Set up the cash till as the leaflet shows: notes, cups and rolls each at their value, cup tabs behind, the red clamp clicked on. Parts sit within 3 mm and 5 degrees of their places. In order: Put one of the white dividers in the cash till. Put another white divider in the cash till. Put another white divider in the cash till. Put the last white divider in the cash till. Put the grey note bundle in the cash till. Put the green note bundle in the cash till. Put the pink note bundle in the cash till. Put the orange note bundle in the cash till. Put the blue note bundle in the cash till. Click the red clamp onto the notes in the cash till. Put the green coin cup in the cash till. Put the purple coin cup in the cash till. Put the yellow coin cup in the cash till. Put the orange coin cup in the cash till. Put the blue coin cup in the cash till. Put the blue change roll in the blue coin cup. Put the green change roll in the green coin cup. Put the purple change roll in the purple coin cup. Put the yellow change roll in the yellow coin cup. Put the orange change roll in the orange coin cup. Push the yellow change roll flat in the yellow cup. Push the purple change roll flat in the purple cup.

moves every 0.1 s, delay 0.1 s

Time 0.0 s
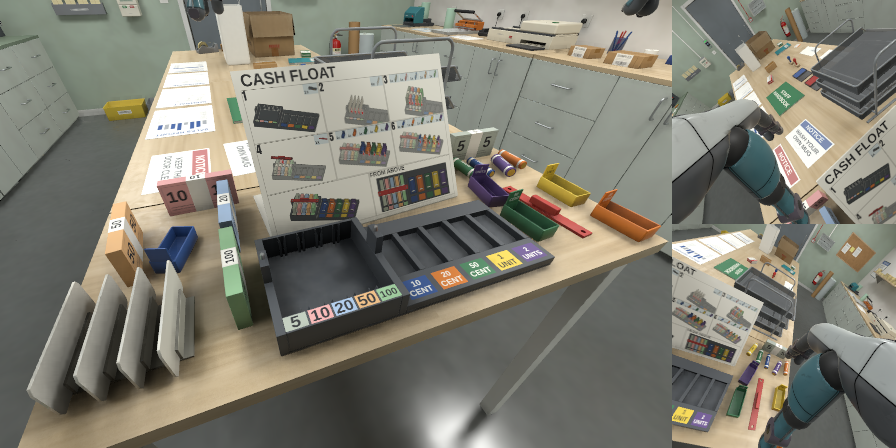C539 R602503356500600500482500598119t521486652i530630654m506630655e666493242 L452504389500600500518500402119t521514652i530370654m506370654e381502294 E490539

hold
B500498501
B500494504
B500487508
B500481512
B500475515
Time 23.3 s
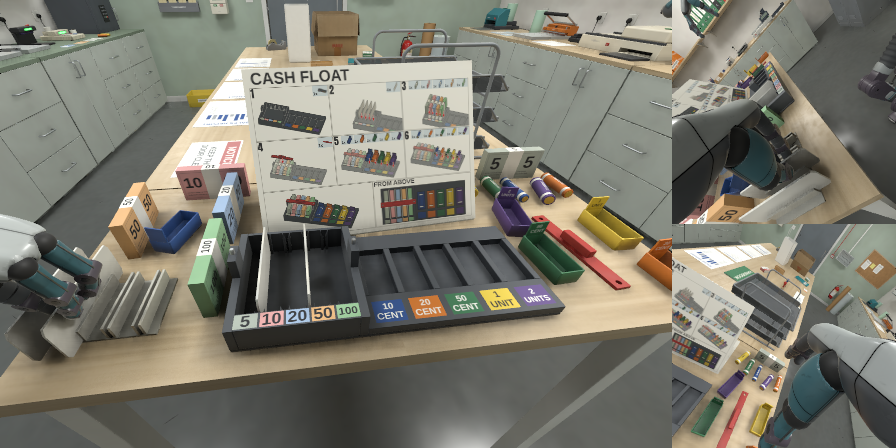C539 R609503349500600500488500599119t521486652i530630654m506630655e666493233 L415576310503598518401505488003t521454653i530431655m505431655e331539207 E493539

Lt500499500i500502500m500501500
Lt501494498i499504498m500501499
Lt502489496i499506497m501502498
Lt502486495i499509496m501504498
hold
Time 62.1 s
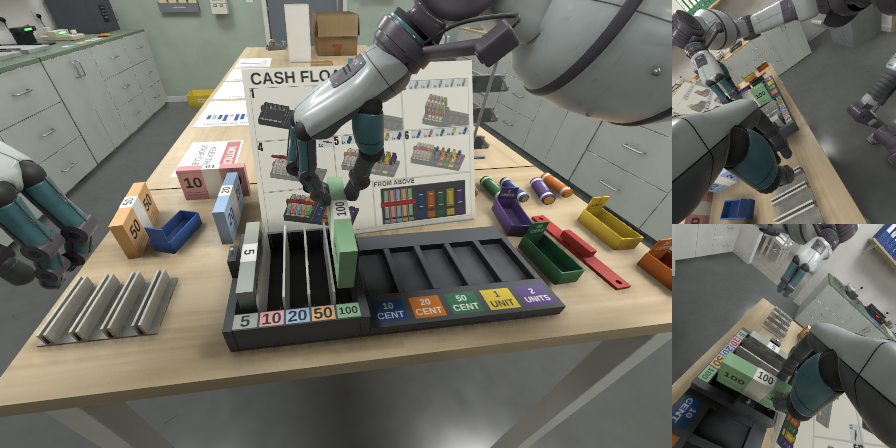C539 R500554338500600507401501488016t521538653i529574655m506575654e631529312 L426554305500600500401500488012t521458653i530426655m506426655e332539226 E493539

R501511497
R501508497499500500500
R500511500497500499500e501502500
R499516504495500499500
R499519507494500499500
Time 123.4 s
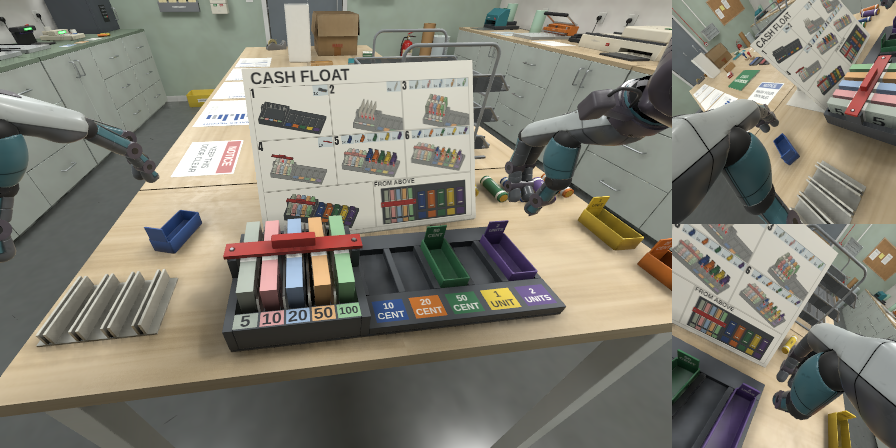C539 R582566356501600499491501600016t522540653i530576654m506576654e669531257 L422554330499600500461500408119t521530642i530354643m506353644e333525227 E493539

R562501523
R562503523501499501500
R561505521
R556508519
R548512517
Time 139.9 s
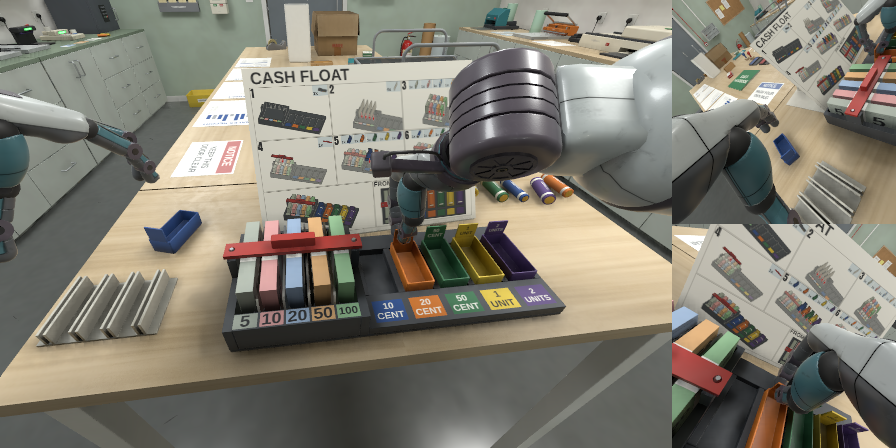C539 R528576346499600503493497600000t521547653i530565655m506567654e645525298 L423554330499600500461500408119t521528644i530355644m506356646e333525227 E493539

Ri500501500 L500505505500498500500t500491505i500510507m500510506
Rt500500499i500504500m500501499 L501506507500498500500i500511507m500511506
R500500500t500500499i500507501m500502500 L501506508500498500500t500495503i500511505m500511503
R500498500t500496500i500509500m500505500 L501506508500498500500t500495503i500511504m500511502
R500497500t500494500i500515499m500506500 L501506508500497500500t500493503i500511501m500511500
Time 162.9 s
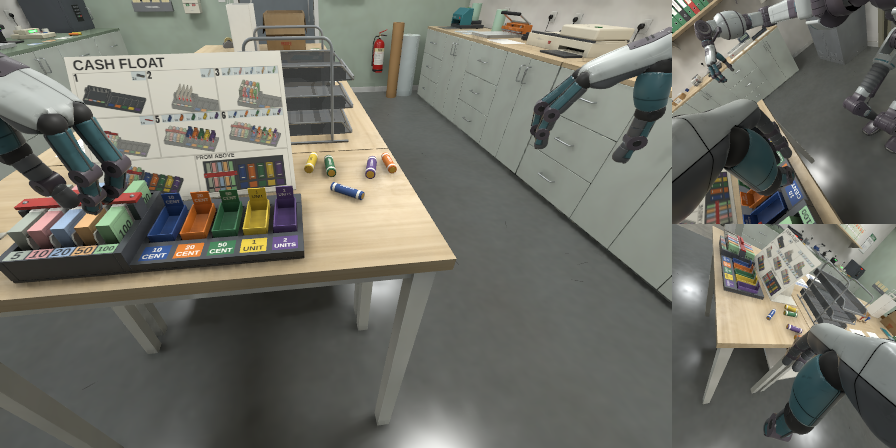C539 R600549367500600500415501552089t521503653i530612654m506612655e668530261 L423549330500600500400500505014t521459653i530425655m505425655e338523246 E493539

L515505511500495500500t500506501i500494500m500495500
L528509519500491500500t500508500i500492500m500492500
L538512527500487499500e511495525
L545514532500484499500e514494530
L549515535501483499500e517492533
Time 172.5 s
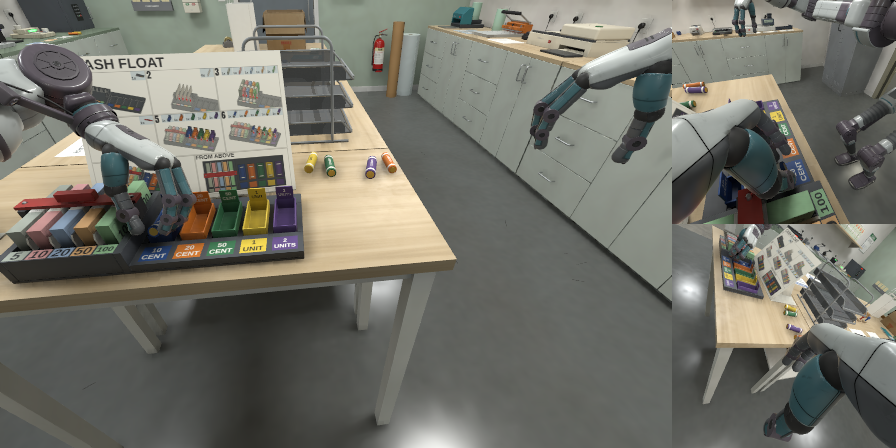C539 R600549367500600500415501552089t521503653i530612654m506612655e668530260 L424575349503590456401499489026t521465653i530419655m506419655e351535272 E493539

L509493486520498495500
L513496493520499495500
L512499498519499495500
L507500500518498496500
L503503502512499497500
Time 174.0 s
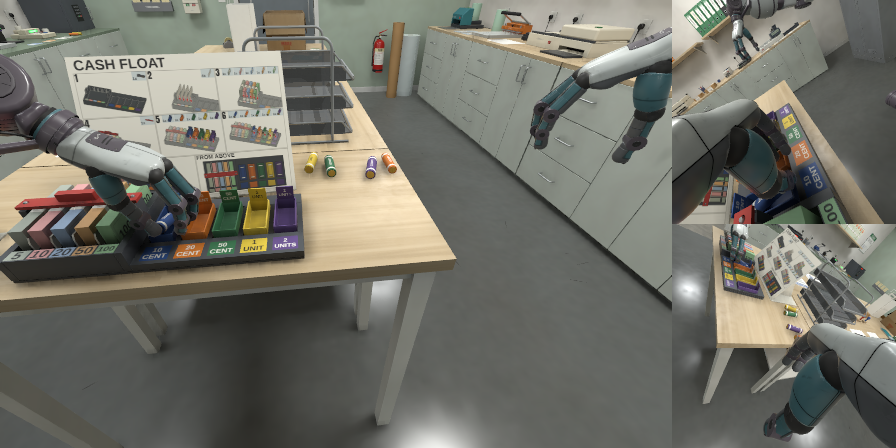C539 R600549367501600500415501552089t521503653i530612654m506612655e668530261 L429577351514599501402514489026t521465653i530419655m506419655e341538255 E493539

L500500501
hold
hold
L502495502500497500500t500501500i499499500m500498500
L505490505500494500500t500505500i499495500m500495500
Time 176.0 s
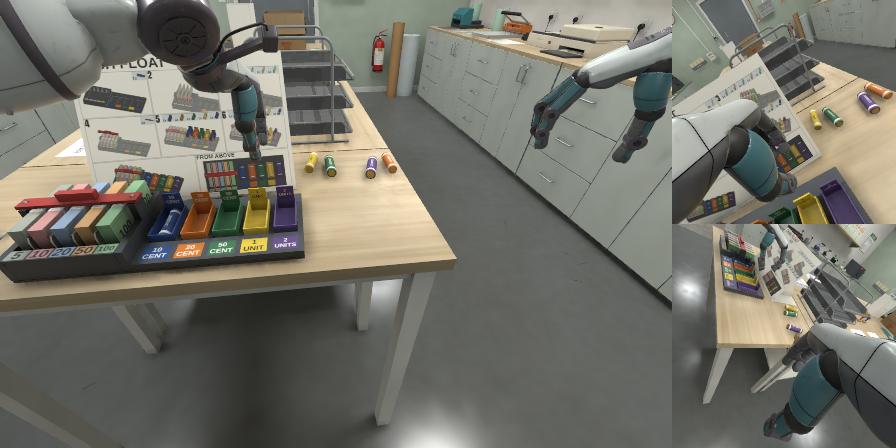C539 R600549367501600500415501552089t521503653i530612654m506612655e668530261 L463556385507599508509507401035t521470653i530414655m506414655e370510290 E493539

L533485532501458500500e577479545
L533484531501458500500e581483540
L532486531501459500500e585488535
L532491531501460500500e590494531
L531500529501461500500e589510528
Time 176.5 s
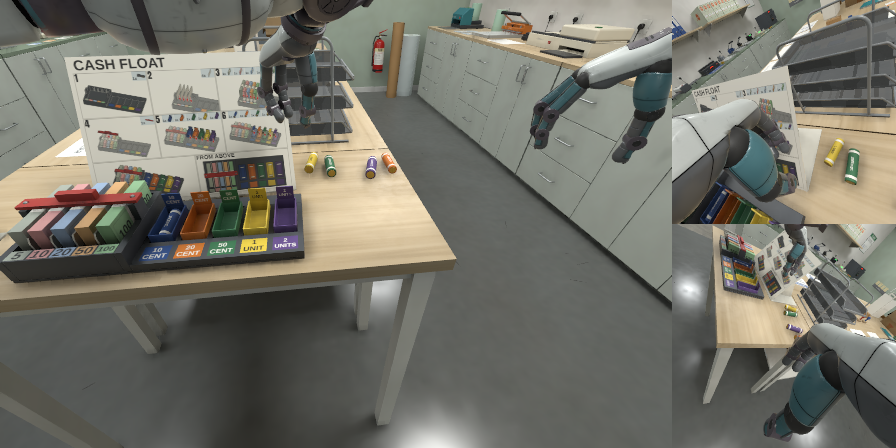C539 R600549367501600500415501552089t521503653i530612654m506612655e668530261 L481547404502599511581505441035t521470653i530414655m506414655e410501313 E493539

L529516527501464500500
L524534523501469501500
L518550518501476501500
L513558512501483501500e542537508
L508558508502488501500e529533506
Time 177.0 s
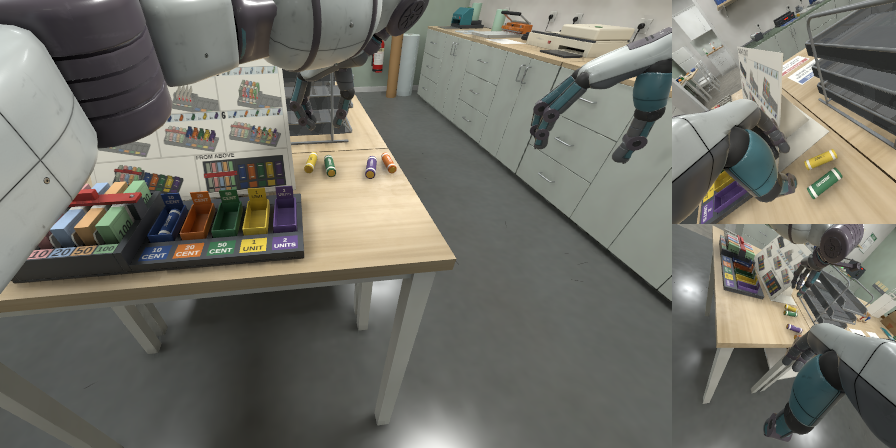C539 R600549367501600500415501552089t521503653i530612654m506612655e668530261 L495558417497599511600504497035t521470653i530414655m506414655e450513324 E493539

L506547505502492501500e519527503
L504533503501496500500
L502519502500498500500
L501508501
hold
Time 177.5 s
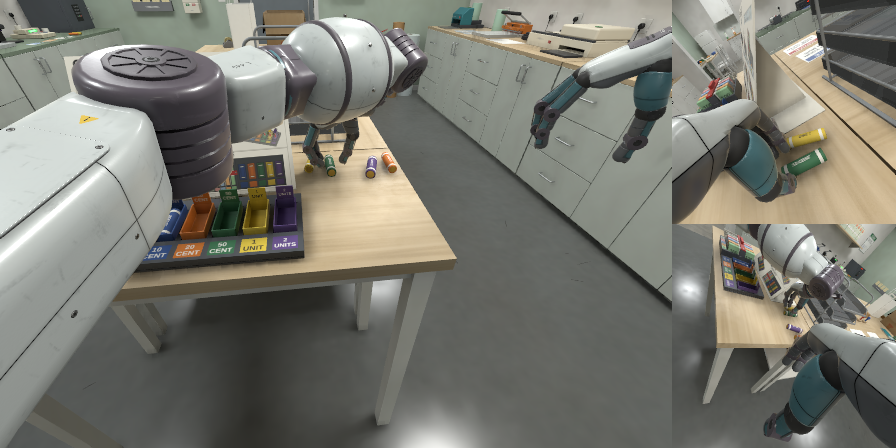C539 R600549367501600500415501552089t521503653i530612654m506612655e668530261 L498580420494599512599504511035t521470653i530414655m506414655e460526325 E493539

hold
L499505500
L498511500
L499514500
L500512500501500500500
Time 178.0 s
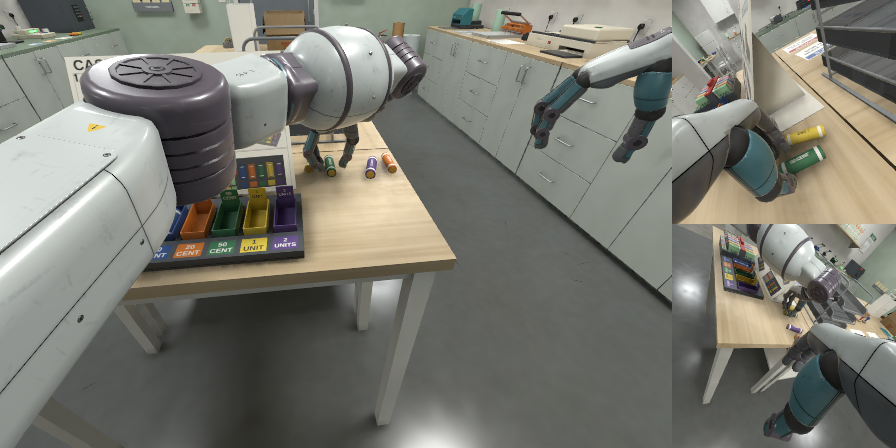C539 R600549367500600500415501552089t521503653i530612654m506612655e668530261 L498583420494599512599505511035t521470653i530414655m506414655e460527326 E493539

L500508499
hold
L500500500
hold
Lt500498500i500503500m500502500
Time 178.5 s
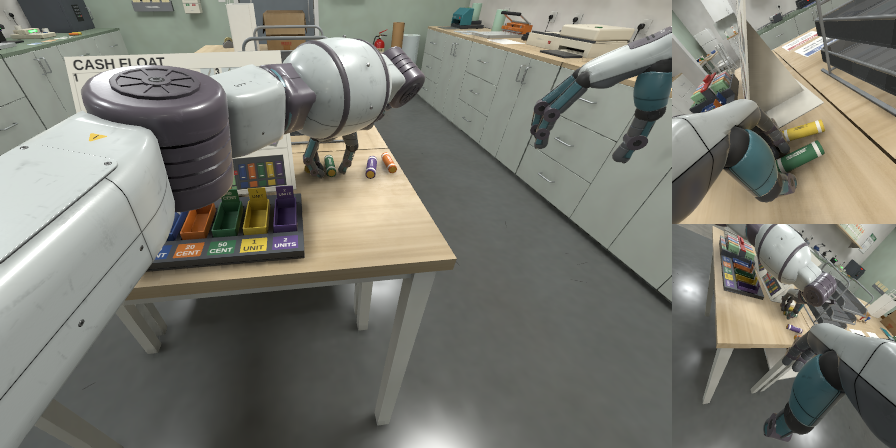C539 R600549367500600500415501552089t521503653i530612654m506612655e668530261 L498586420494599513599505511035t521470653i530414655m506414654e459529326 E493539

Lt500494500i500506500m500505500
Li500506500
Lt500495500i500507500m500505500
Lt500496500i500507500m500505500
Lt500496500i500502499m500505500
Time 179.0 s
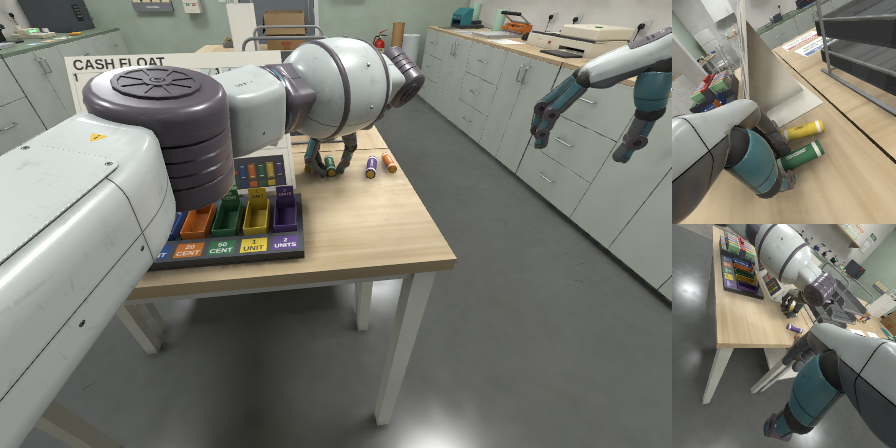C539 R600549367501600500415501552089t521503653i530612654m506612655e668530261 L498586420494599513599505511024t521464653i530421655m506419654e459529326 E493539

Lt500501500m500505500
Lt501492498i500509498m500502499
Lt501483495i500514497m500504498
Lt502475492i500518495m500506497
L500500500
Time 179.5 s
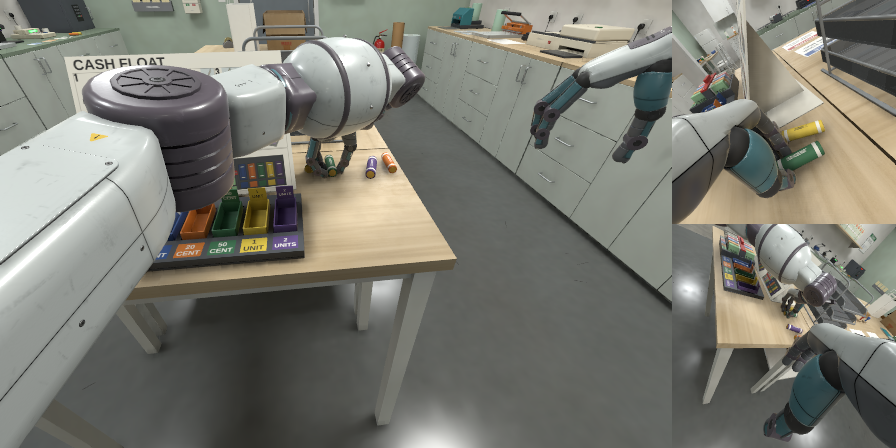C539 R600549367501600500415501552089t521503653i530612654m506612655e668530261 L498586420494599513599505511020t522464653i530424655m506423655e459529326 E493539

L500495500t502476492i499518494m501507497
L499487499
L496473496499500500500e495483499
L494459493498500500500e494470497
L491445489498499500500e492456494
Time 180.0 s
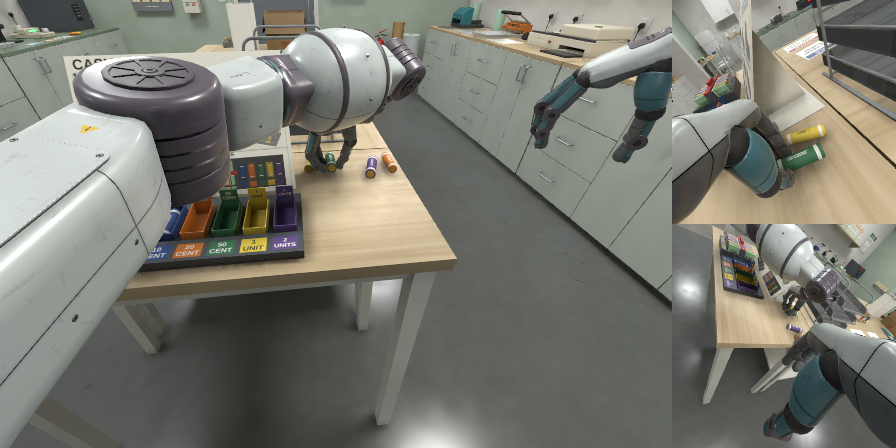C539 R600549367500600500415501552089t521503653i530612654m506612655e668530260 L497581419494599512599505511019t521463653i530424655m506423654e458526325 E493539

L489440485497499500500e491445489
L484442480496500499500e485441487
L479448474495500499500e478440482
L471461466493500499500e467446480
L466472459492500499500e459453479
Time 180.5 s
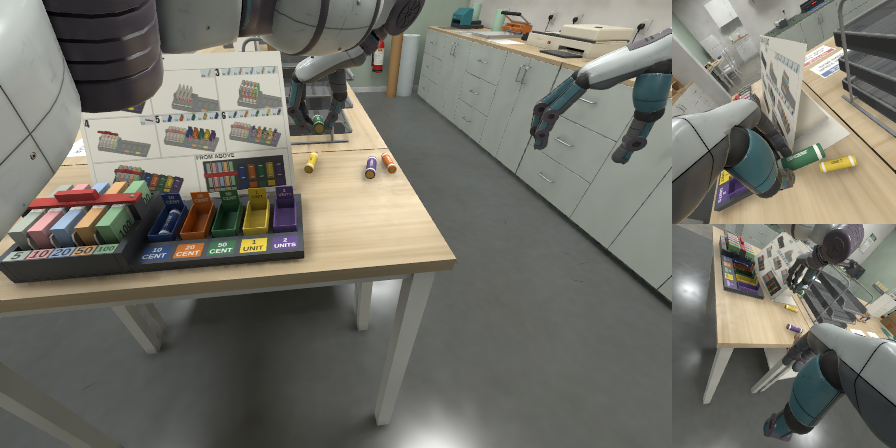C539 R600549367500600500415501552089t521503653i530612654m506612655e668530261 L490553410494600507599505512019t521463653i530424655m506423654e450498320 E493539

L462490454490499498500e453466480
L461503452489499498500e451476481
L460513452489500499500t504476492e449486482
L460518452489500499500e449493483
L462523452489499499500e452499484
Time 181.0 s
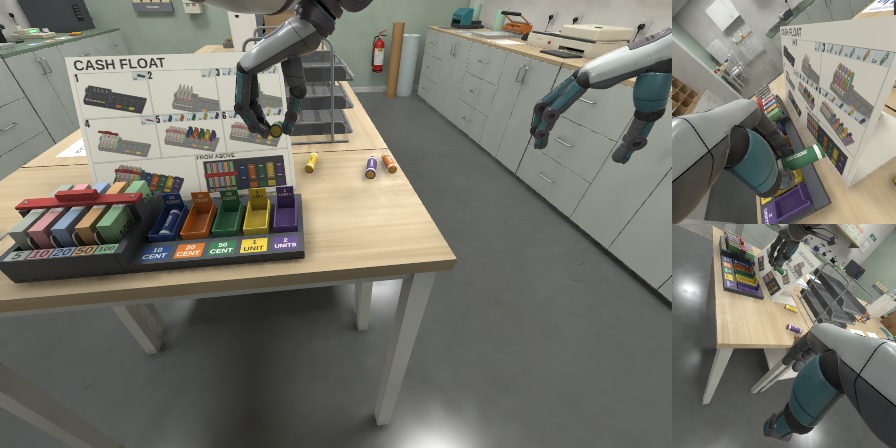C539 R600549367500600500415500552089t521503653i530612654m506612655e668530261 L471549385496600492599505511019t521463653i530424655m506423654e425481309 E493539

L463524454490499499500e455503485
L468529460491500499500e460509488
L475531468493500499500e468512492
L484528478495500499500e480512497
L491521488496500500500e490509500
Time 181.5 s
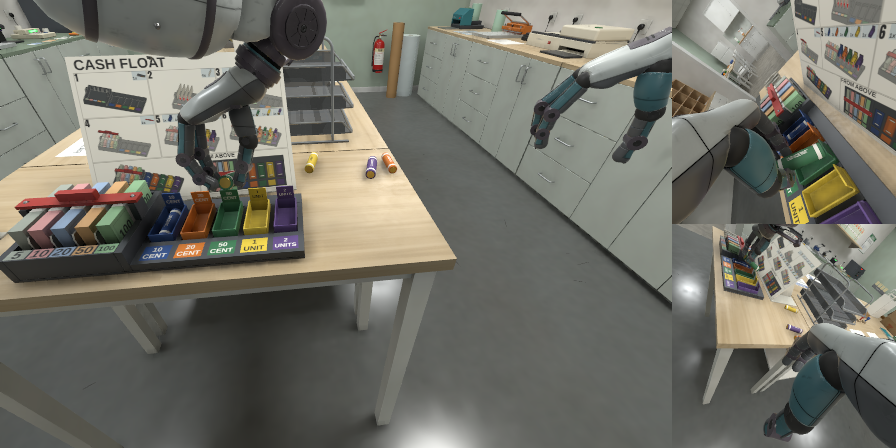C539 R600549367500600500415500552089t521503653i530612654m506612655e668530261 L453563362498597477599504510019t521463653i530424655m506423654e403483302 E493539

L496511495
hold
hold
hold
L500504500499499500500
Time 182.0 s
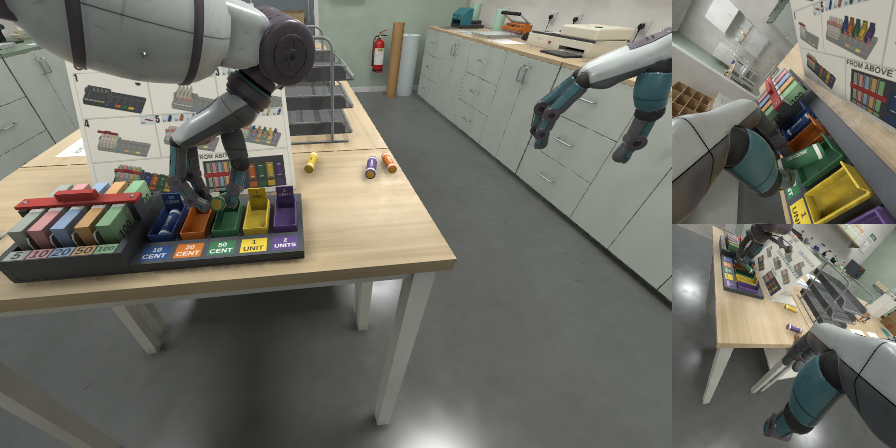C539 R600549367500600500415501552089t521503653i530612654m506612655e668530261 L450568359498596474599505510019t521463653i530424655m506423654e400486302 E493539

L499509501
L498514502499499500500
L498516501499499499500
L499514500
L500508500500499500500
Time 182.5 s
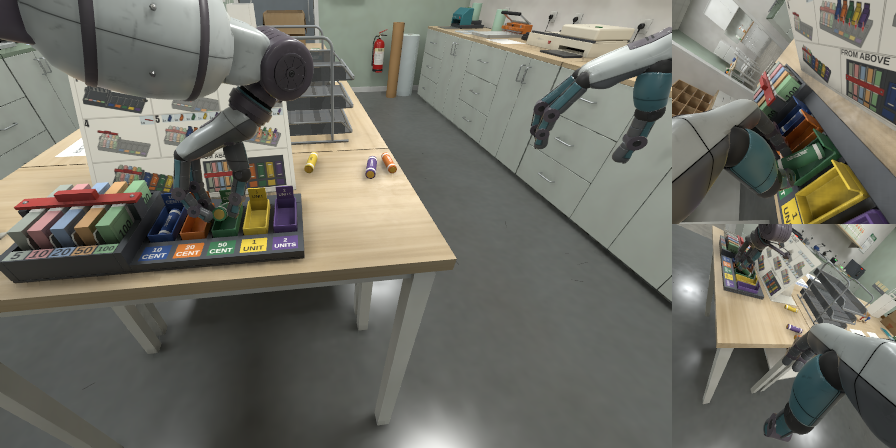C539 R600549367501600500415501552089t521503653i530612654m506612655e668530260 L450575359500596471599504512019t521463653i530424655m506423654e400489303 E493539

hold
hold
hold
L500500500
Lt503482495i500513496m500505498
L500500500t501494499i500505499m500502500
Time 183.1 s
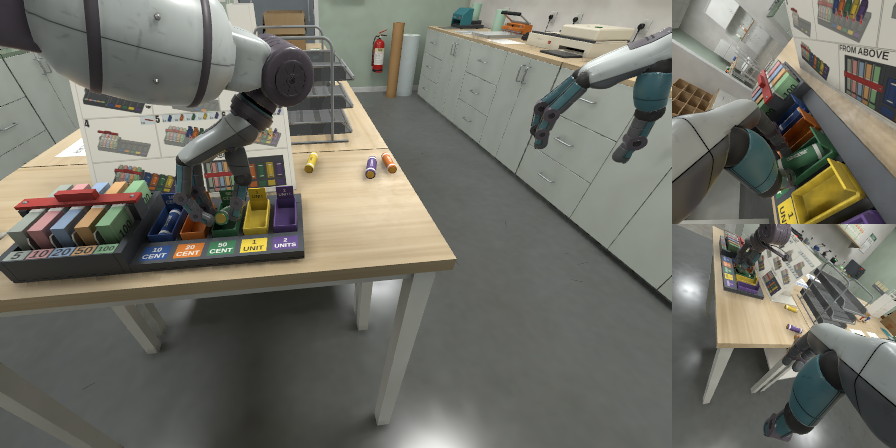C539 R600549367501600500415501552089t521503653i530612654m506612655e668530261 L450576359500596472599504513019t521463653i530424655m506423654e400490304 E493539

Lt500501500i500499500m500499500
hold
Li500499500
Lt500500499m500499500
Lt500502500i500497500m500497500
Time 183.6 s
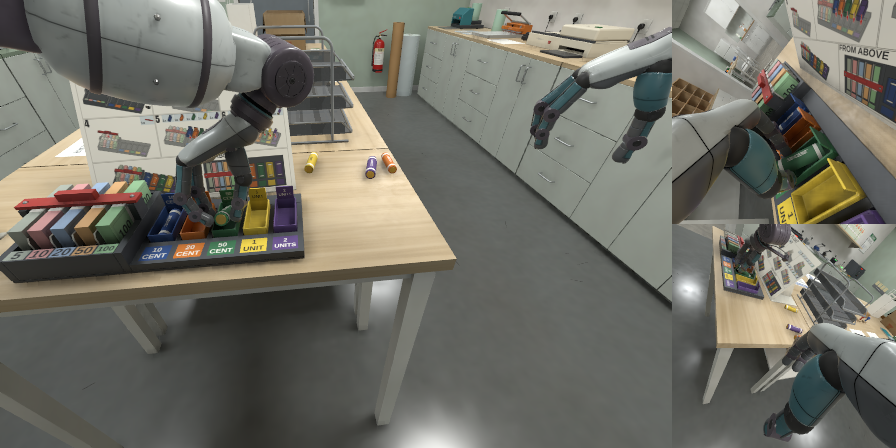C539 R600549367500600500415501552089t521503653i530612654m506612655e668530261 L450576359500596472599504513023t521465653i530422656m506422655e400490304 E493539

Lt500504500i500494499m500495500
Lt500502500
hold
L500500498i500499500
L501499492503501502500
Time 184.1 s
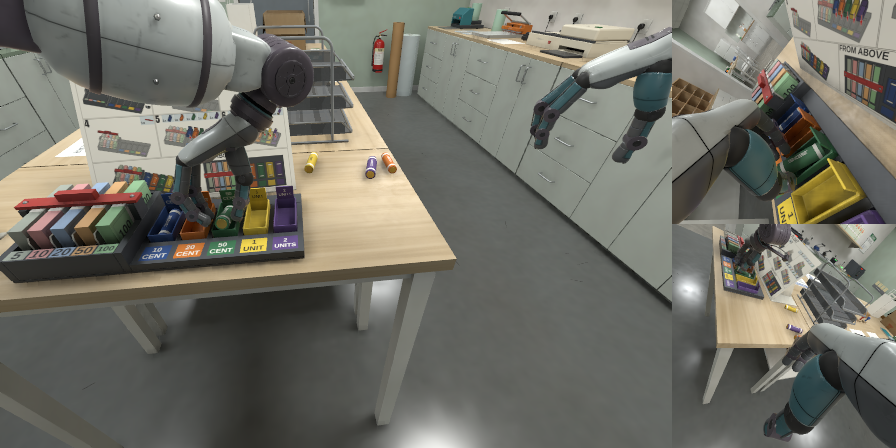C539 R600549367500600500415501552089t521503653i530612654m506612655e668530261 L450576359500596472599504513030t521467653i530417655m506417655e400490304 E493539

L503498485507501504500i500501500e498488493
L503497481509501504500e496485490
L501496480509501504500
L494498485509501504500
L488499492509501504500
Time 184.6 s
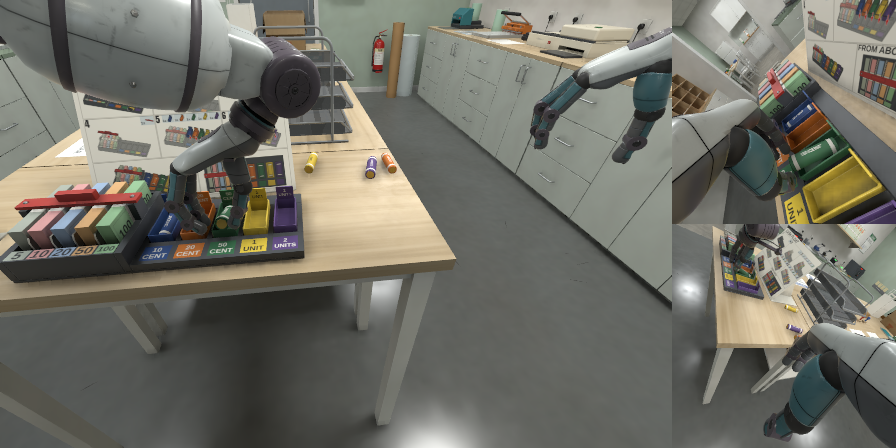C539 R600549367500600500415500552089t521503653i530612654m506612655e668530261 L450575352493598484599509512030t521467653i530417655m506417655e397485300 E493539

L487500497508501504500
L491500500507501504500
L496501503505500503500
L499502505
L500503505
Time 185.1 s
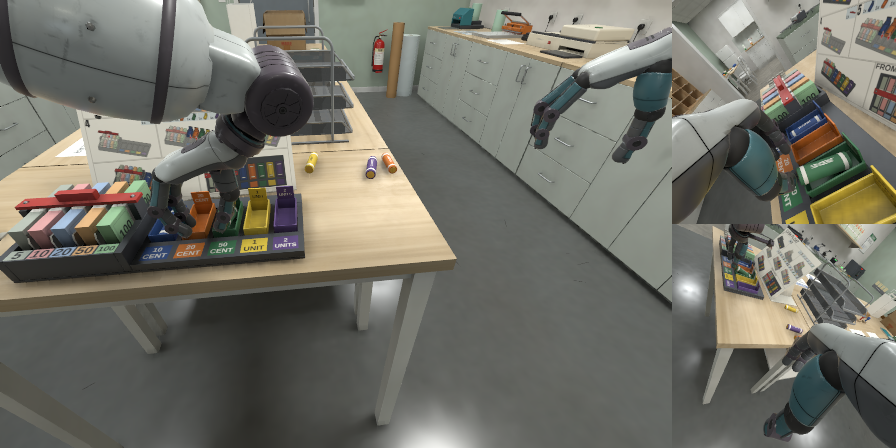C539 R600549367500600500415501552089t521503653i530612654m506612655e668530261 L445575351487599498598514512030t521467653i530417655m506417655e394483297 E493539

L499502505
L499502505
L500502504t500500501
hold
hold
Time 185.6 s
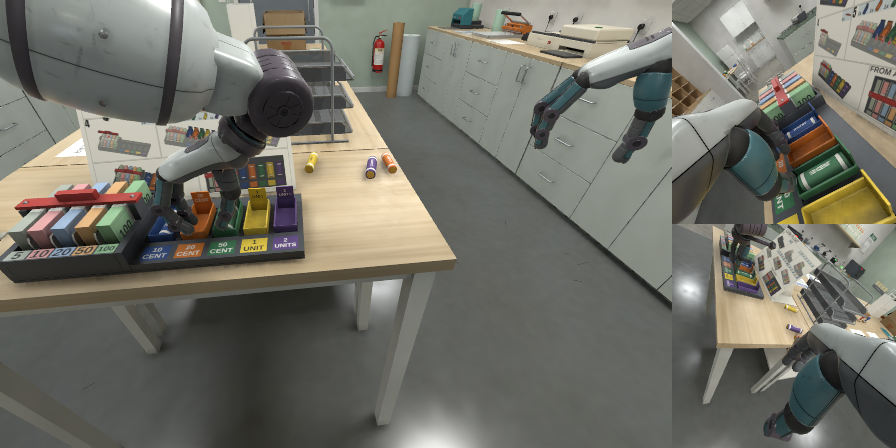C539 R600549367501600500415501552089t521503653i530612654m506612655e668530261 L445576354486599498598514512030t521467653i530417655m506417655e395484298 E493539

hold
hold
R493502504500499500500t500502500i500495500m500497500 L498495500500503499500
R485505510500498500500t500506500i500492500m500493500 L495489500500506499500
R473510517500496500500t500509500i500489500m500490500 L488483500500514498500e483488481
R463513524500495501500t500511500i500489500m500489500 L482479500500524497500e471487470
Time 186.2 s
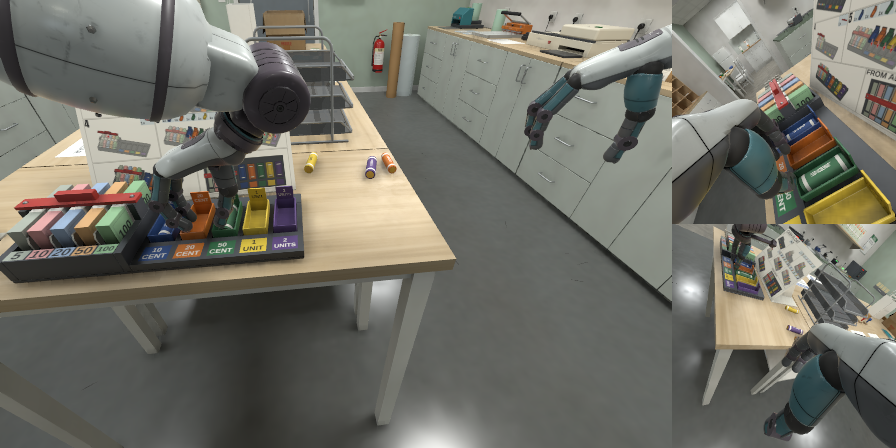C539 R597550369500600500414500551083t521505653i530608654m506609655e667530263 L444574354487599499599513508030t521467654i530417655m506417655e393483296 E493539

R454515529501494501500t500510500i500489500m500489500 L475476501500533496500e455492458
R450517531501493501500t500509500i500489500m500489500 L470477500499538496500e444500449
R447518532501493501500t500509500i500490500m500489500 L468478500498541495500e440508442
R448519533501493501500t500509500i500496500m500495500 L469479501498541495500e438520439
R449518533501493501500t500504500m500499500 L472480501498539496500e440539446
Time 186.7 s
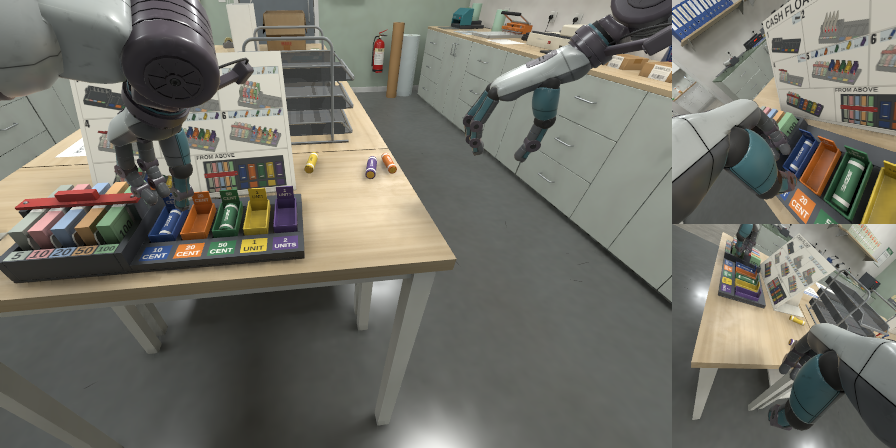C539 R573558384499600500409499541050t521521654i530590654m506591655e656529284 L432563355494600501586506450030t521467654i530417655m506417655e370480274 E493539

R449518534501493501500t500503499i500497499m500498499 L475482501498535496500e447552456
R448519534501493501500t500501500i500499500m500498500 L479487502499526497500e462547469
R448519533501492501500t500504500i500498500m500498500 L485491502500517498500e477535481
R450519533501492501500t500505499 L494496501500508499500
R452519532501493501500t501512498i500494499m500496499 L499499500500503499500
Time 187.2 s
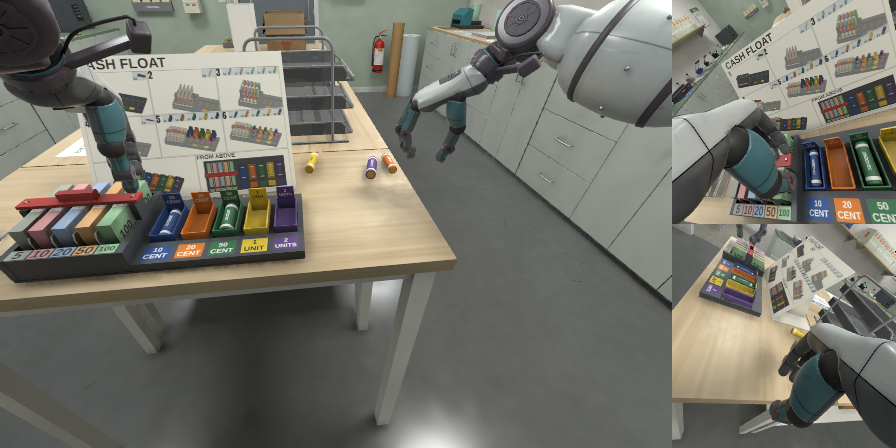C539 R545568402497600499404497527040t522527653i530587654m506587654e636530308 L420554355499600500547500412030t521467654i530417655m506417655e347500254 E493539

R456521529501494501500t500499500i500501500m500499500
R462522524501495501500t500503500i500498500m500498500e463509524
R473518517502497501500t499495501i500502501m500502501
R485513510502498500500
R495507504m500501500
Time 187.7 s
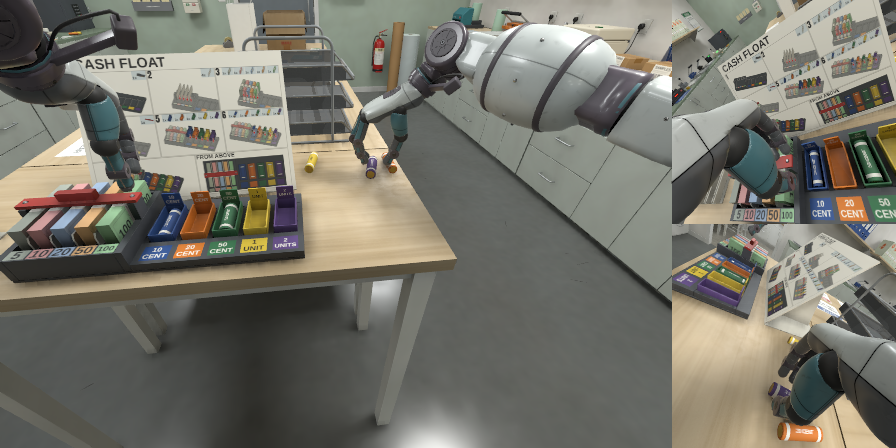C539 R523579416495600499402495517033t522532653i530585654m506585654e615535323 L420554355499600499545500411030t521467654i530417655m506417655e346502253 E493539

R499502501t500499500
hold
hold
R500506500
R501513500
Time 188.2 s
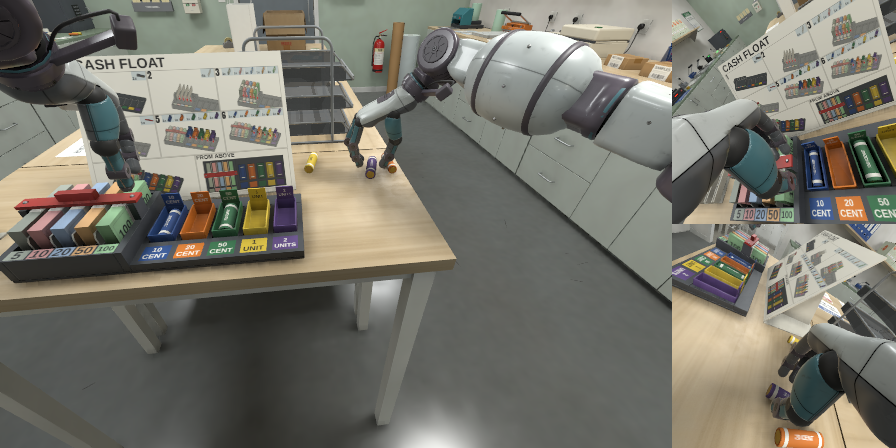C539 R522581417496600500401496516036t521530653i530586655m506586654e613536324 L420554355499600500545500411030t521467654i530417655m506417655e346502253 E493539

R501516500499500501500
R500513500
R500508500
hold
hold
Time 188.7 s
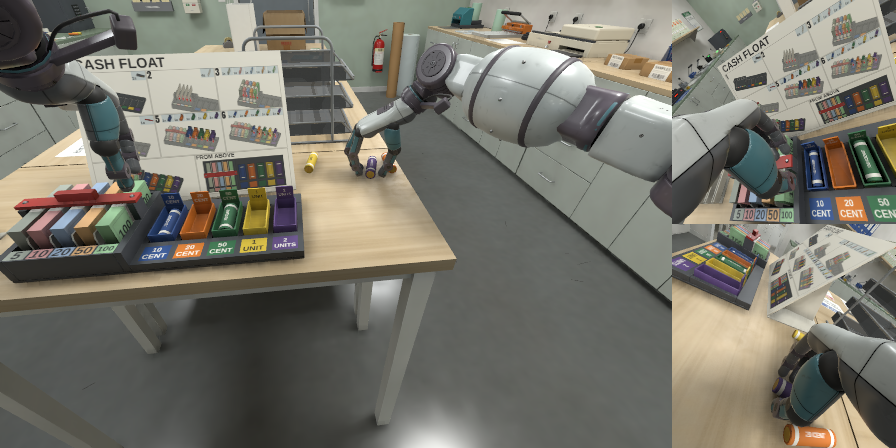C539 R522587417495600499401495516036t521530653i530586655m506586654e613540324 L420554355499600500545500411030t521467654i530417655m506417655e346502253 E493539

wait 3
Rt500500501
R501501501
hold
hold
Rt499498500
hold
Rt499504500i500496500m500497500
Rt499505500i500495500m500495500
Rt499506500i500495500m500495500
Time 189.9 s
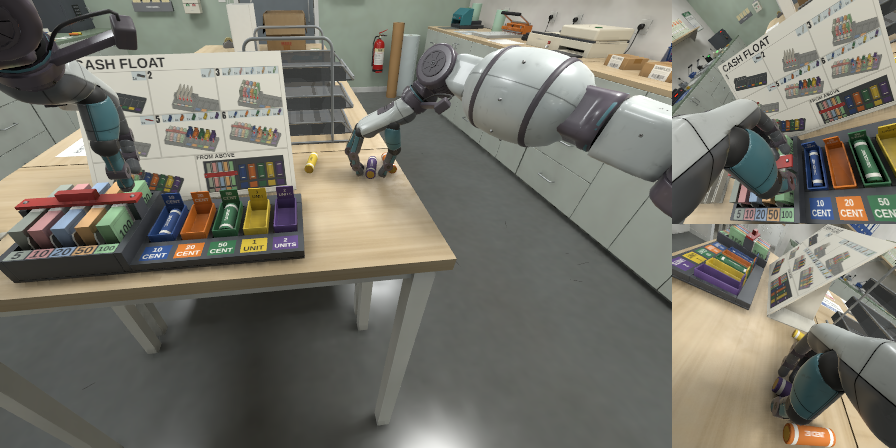C539 R522587417495600499401495516035t522531654i530585655m506586654e613540324 L420554355500600500545500411030t521467654i530417655m506417655e346502253 E493539

Rt500506500i500495500m500495500
Rt500506500i500499500m500495500
Rt500506500m500495500
Rt500506498i500496499m500499499
Rt501514495i500490497m500496497
